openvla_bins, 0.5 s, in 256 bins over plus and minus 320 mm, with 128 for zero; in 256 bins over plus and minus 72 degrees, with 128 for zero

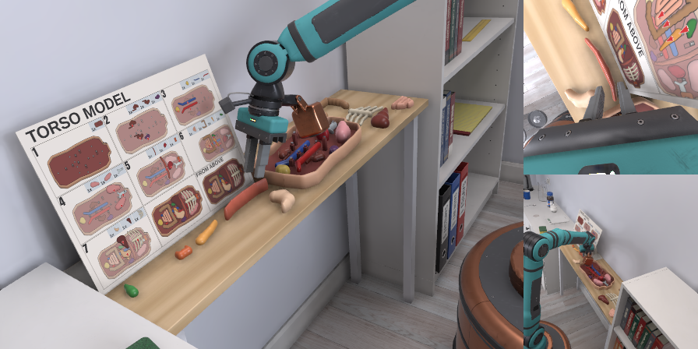R -16 -11 1050, -15 94 30, -64 -32 70, 25. Camera 1292, -13 -87 -47

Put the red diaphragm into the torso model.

130 131 131 125 130 130 57
